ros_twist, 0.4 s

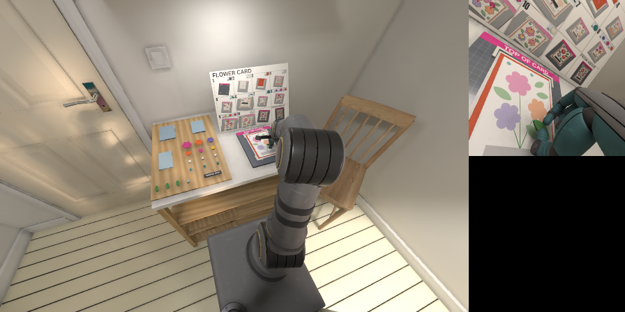R 464 -195 31, 0 0 -100, 87 -49 0, 3, tips 15 27 91, 15 48 93, 5 37 56. Base. Head -18 50. Camera 13 135 579, 61 -20 -77, -31 -95 0

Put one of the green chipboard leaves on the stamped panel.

twist: {linear: {x: -0.001, y: 0.001, z: -0.025}, angular: {x: 0.00, y: 0.00, z: 0.07}}
gripper: {position: 0.000}
thumb: {thumb_x: 0.000, thumb_y: 0.000, thumb_z: 0.000}
index: {index_x: 0.000, index_y: 0.000, index_z: 0.000}
middle: {middle_x: 0.000, middle_y: 0.000, middle_z: 0.004}
cmd_vel: {linear: {x: 0.000, y: 0.000}, angular: {z: 0.000}}
head: {pan: 0.00, tilt: 0.00}
